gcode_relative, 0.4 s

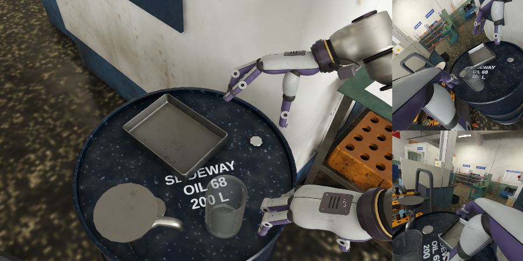R 488 -367 259, 41 28 -87, 85 -48 24, 106, tips 16 -12 136, 28 115 137, 5 116 138, -18 116 134. L 452 -102 247, 0 0 -100, -86 51 0, 106, tips 17 12 136, 28 -115 137, 6 -116 138, -18 -116 134. Camera 650 124 822, -4 -62 -79, -100 8 -1

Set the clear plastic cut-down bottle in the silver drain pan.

T1 G91 G1 X24.6 Y39.5 Z-20.5 A14.3 B-3.6 C4.0 S105.6
